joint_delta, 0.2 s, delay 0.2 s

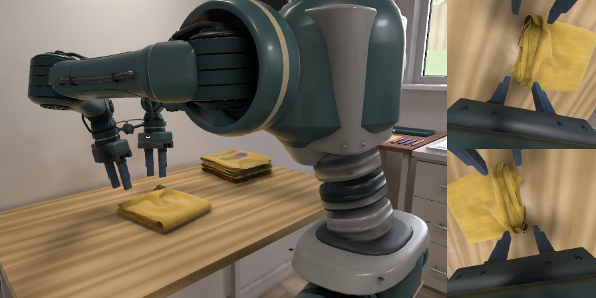R joints 79 3 -87 45 -88 85 -51, 558 -13 879, -14 13 -98, 99 5 -14, 46. L joints 88 21 -106 65 106 -74 -47, 545 113 880, -12 -14 -98, -99 -5 13, 46. Torso joints 405. Base. Camera -277 573 1186, 67 -70 -23, -73 -68 -2

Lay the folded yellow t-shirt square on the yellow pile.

R497498499498499497499505 L498501500501499502500505 B500500500
